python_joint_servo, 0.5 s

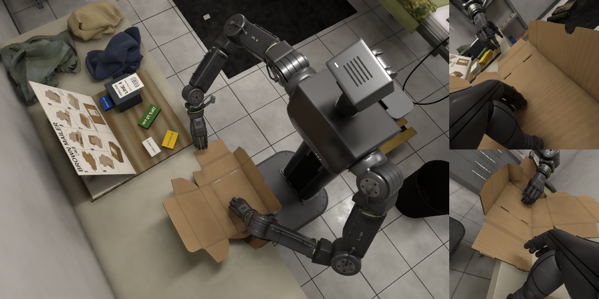R joints -15 69 -15 106 101 -47 -72, 344 -312 870, 2 5 -100, 33 94 6, 81, tips 13 -10 103, 18 88 105, 4 88 105, -11 89 102, -24 87 86. L joints 24 32 -58 104 58 -59 -38, 363 27 836, 0 1 -100, -5 100 1, 54, tips 13 -8 105, 17 -74 106, 3 -76 105, -10 -77 102, -23 -78 91. Torso joints 826. Base. Camera 596 178 2189, -21 -28 -94, -85 53 3
right.servo_j([-0.268, 1.205, -0.270, 1.855, 1.762, -0.813, -1.252])
right.gripper.move(0.081)
right.move_thumb(0.013, -0.010, 0.103)
right.move_index(0.018, 0.088, 0.105)
right.move_middle(0.004, 0.088, 0.105)
right.move_ring(-0.011, 0.089, 0.102)
right.move_little(-0.024, 0.087, 0.086)
left.servo_j([0.411, 0.567, -1.021, 1.814, 1.014, -1.025, -0.659])
left.gripper.move(0.054)
left.move_thumb(0.013, -0.008, 0.105)
left.move_index(0.017, -0.074, 0.106)
left.move_middle(0.003, -0.076, 0.105)
left.move_ring(-0.010, -0.077, 0.102)
left.move_little(-0.023, -0.078, 0.091)
torso.move(0.826)
base.move(0.000, 0.000, 0.000)

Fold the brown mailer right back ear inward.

right.servo_j([-0.255, 1.200, -0.276, 1.850, 1.759, -0.821, -1.248])
right.move_little(-0.024, 0.087, 0.087)
left.servo_j([0.410, 0.560, -1.036, 1.773, 0.988, -1.019, -0.672])
left.gripper.move(0.060)
left.move_thumb(0.013, -0.003, 0.104)
left.move_index(0.017, -0.076, 0.105)
left.move_middle(0.003, -0.074, 0.106)
left.move_ring(-0.010, -0.076, 0.102)
